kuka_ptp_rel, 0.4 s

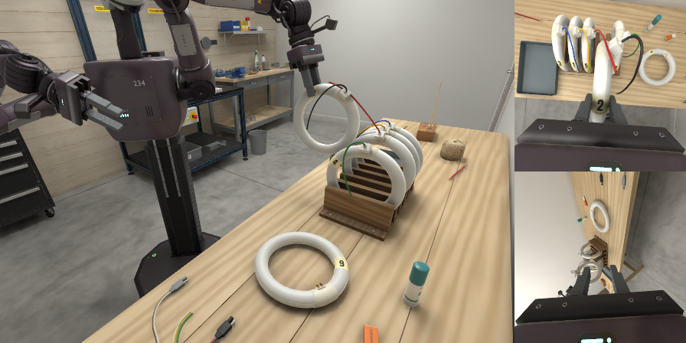R joints 73 35 -43 117 -69 5 20, 442 66 319, 16 85 -50, -42 -40 -82, 36. L joints 150 -8 91 109 61 39 16, 315 570 329, 24 24 -94, 70 -71 0, 30. Torso joints 688. Camera 1056 348 467, -89 6 -45, 9 100 -5

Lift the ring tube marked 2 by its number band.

R: PTP_REL {A1 5.74, A2 -4.39, A3 -6.13, A4 -4.84, A5 -0.81, A6 -2.57, A7 16.58}
L: PTP_REL {A1 2.09, A2 0.40, A3 -2.46, A4 -0.59, A5 5.02, A6 4.18, A7 -8.32}
L: GRIP(0.4)
SET_torso({t1 0.9})
